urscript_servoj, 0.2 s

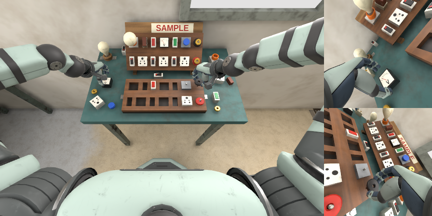R joints 140 21 11 117 -1 5 -41, 507 -165 70, 0 0 -100, 86 50 0, 30, tips 13 16 104, 20 59 105, 5 59 105, -8 36 47. L joints 120 54 48 109 44 17 -43, 538 271 52, 0 -1 -100, -100 5 0, 60, tips 13 -3 104, 20 -76 105, 5 -76 105, -8 -34 55. Torso joints 658. Base. Head 0 63. Camera 118 1 570, 45 0 -89, 0 -100 0
servoj([2.4407, 0.3597, 0.1897, 2.0359, -0.0095, 0.0952, -0.7209]) # right
rq_move(159) # right
set_thumb([0.013, 0.016, 0.104]) # right
set_index([0.020, 0.059, 0.105]) # right
set_middle([0.005, 0.059, 0.105]) # right
set_ring([-0.008, 0.036, 0.047]) # right
servoj([2.0893, 0.9389, 0.8446, 1.9047, 0.7601, 0.2960, -0.7538]) # left
rq_move(66) # left
set_thumb([0.013, -0.003, 0.104]) # left
set_index([0.020, -0.076, 0.105]) # left
set_middle([0.005, -0.076, 0.105]) # left
set_ring([-0.008, -0.034, 0.055]) # left
set_torso([0.658])
set_base([0.000, 0.000, 0.0000])
set_head([-0.0008, 1.1000])

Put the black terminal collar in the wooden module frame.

rq_move(208) # right
set_thumb([0.014, 0.030, 0.101]) # right
set_index([0.019, 0.052, 0.103]) # right
set_middle([0.005, 0.053, 0.103]) # right
servoj([2.0801, 0.9375, 0.8389, 1.9079, 0.7514, 0.3164, -0.7505]) # left
rq_move(65) # left
set_thumb([0.013, -0.004, 0.104]) # left
set_index([0.020, -0.075, 0.105]) # left
set_middle([0.005, -0.075, 0.105]) # left
set_base([0.000, 0.000, -0.0001])
